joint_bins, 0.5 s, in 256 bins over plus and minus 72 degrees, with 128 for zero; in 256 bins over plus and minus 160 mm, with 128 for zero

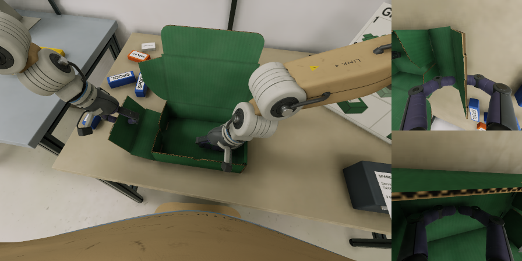R joints 90 9 -112 110 -54 -21 99, 328 -23 805, 16 30 -94, 3 95 30, 3, tips 0 -10 128, 0 10 130. L joints 95 52 -105 119 -55 -3 58, 367 217 860, 13 -36 -92, 14 93 -35, 9, tips 0 16 128, 0 -10 127. Torso joints 471. Base. Head 4 60. Camera 88 6 1323, 50 3 -87, 7 -100 0

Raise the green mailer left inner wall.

128 128 128 128 128 128 128 22 128 129 128 128 128 128 128 128 128 128 128 128 128 0 128 125 128 128 131 128 128 128 128 128 128 128
